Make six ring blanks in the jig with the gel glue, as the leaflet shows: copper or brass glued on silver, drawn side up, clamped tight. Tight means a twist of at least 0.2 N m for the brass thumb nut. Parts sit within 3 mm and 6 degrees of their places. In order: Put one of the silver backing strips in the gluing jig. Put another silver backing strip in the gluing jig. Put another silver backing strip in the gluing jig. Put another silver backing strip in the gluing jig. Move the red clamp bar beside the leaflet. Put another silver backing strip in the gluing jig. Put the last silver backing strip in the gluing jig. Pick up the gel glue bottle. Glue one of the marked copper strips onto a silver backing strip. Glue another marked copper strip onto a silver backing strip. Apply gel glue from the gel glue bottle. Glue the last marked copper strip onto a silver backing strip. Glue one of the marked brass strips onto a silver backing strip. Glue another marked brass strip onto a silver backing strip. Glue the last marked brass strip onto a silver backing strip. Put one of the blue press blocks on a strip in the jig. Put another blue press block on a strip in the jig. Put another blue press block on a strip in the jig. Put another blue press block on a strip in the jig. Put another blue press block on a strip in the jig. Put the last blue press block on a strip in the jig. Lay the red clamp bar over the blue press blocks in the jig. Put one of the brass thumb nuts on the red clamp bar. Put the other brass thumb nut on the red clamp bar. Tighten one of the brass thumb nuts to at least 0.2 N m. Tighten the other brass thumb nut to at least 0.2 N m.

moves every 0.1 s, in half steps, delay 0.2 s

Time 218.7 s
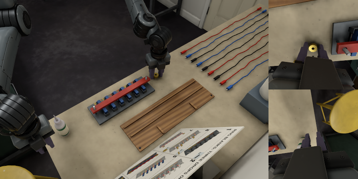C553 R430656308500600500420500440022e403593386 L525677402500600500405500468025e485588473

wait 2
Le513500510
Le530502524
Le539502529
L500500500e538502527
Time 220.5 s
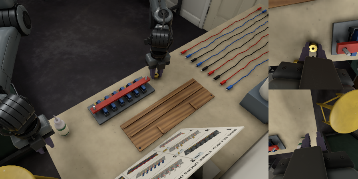C553 R430656308500600500420500440022e403593386 L525677402501600500405501468025e517588484

Le557494486
Le558492483
Le560490478
Le563488474
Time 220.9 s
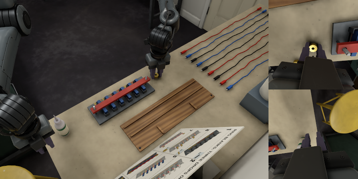C553 R430656308500600500420500440022e403593386 L525677402501600500405501468025e530587481

Le564484472
Le562482468
Le561480464
L500498500e558478463
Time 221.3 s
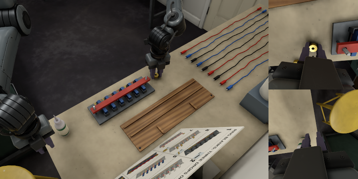C553 R430656308500600500420500440022e403593386 L525677402501600500405501468025e545583475

L500486500e537484479
L500468500e514492498
L496444500501504502500
L496426495500508500500
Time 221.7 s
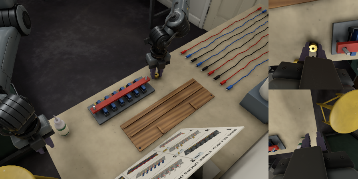C553 R430656308500600500420500440022e403593386 L525675402500600500405500468025e553580471

L482428484500508500500
L463442470502510499500e488518442
L446456456502510499500e519502400
L435476441500512500500e529488372
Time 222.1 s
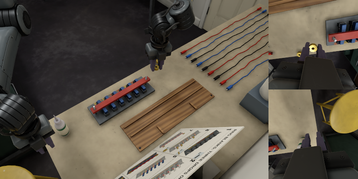C553 R430656308500600501420500440022e403593386 L522660400500600499404499472025e552581467

L426492436502514499500e510486364
L416498434503514501500e485490371
L416498432501512502500e470490382
L418498433500512500500e463484385
